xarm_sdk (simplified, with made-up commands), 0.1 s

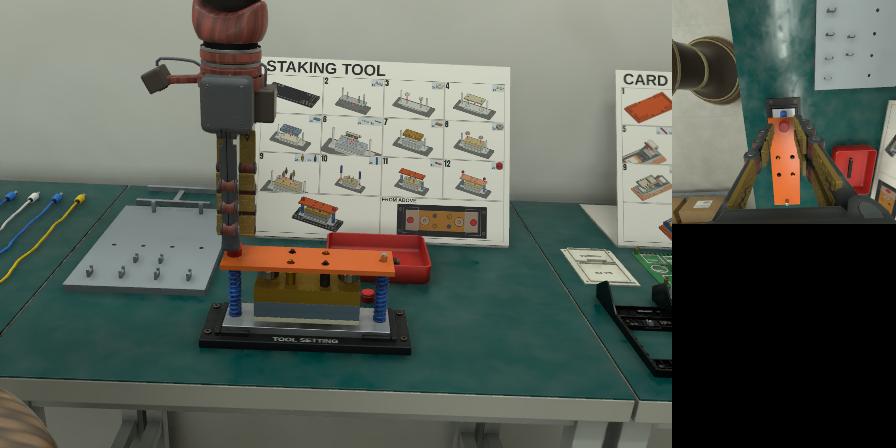R 564 -56 939, 0 1 -100, 97 22 1, 32. Camera -103 -321 1246, 90 20 -39, 23 -97 4
arm.set_servo_cartesian([563.6, -55.9, 938.9, 179.7, -0.4, 102.9])
arm.set_gripper_position(205)

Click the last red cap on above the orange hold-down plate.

arm.set_servo_cartesian([570.1, -64.5, 966.7, 179.8, -0.4, 102.9])
